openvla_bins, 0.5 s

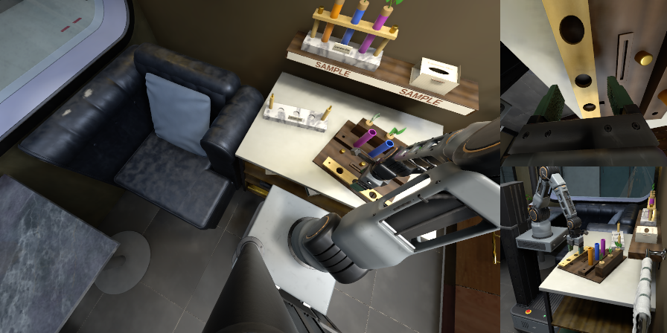R 443 55 665, 0 37 93, 68 -68 27, 72. Base. Camera 701, 0 -37 -93

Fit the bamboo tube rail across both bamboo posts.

128 135 146 128 128 128 195 128 128 128
